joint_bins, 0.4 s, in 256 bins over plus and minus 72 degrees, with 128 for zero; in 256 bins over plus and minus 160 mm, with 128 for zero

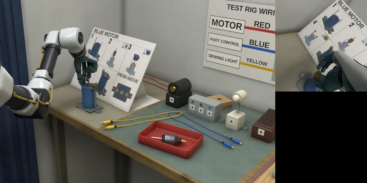R joints 53 2 72 -7 -86 12, 669 -270 978, -1 0 -100, 97 -25 -1, 24, tips 14 27 125, 24 66 126, 6 66 125, -10 41 66, -22 39 59. Torso joints 329. Base. Camera -664 -590 1477, 92 7 -38, 8 -100 2

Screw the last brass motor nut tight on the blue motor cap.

128 130 129 137 128 117 58 128 131 128 128 125 128 128 125 128 128 128 128 128 128 128 128 128 128 128
